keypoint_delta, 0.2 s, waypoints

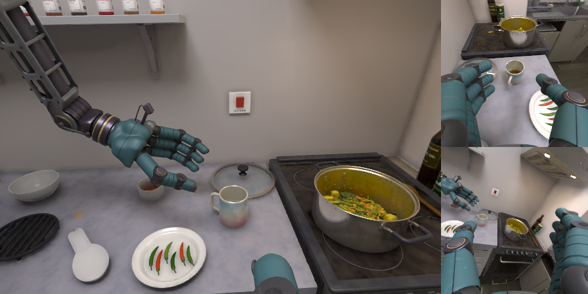R 143 127 107, 18 7 98, 90 -42 -14, 202, tips 0 -119 232, 37 116 235, 0 116 235, -37 116 235. L -89 373 621, 88 47 -5, -6 0 -100, 114, tips 0 73 232, 37 -69 235, 0 -70 235, -37 -70 235. Camera 527, -1 44 90, 100 2 0

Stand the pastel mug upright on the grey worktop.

done
